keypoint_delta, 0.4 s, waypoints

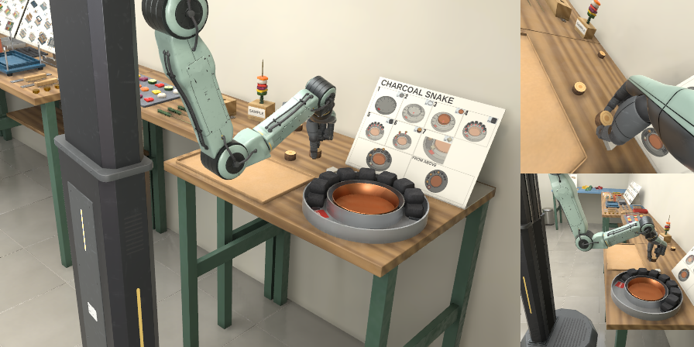R 192 764 1784, 1 100 0, 24 0 97, 18, tips 19 29 149, 20 80 150, 8 53 80, -13 49 72. Base. Camera 836, 1 43 90, 100 -3 0

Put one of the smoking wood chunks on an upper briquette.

R499447441502499513495500485t501505499i501494499m500501499r500500498 B500500500
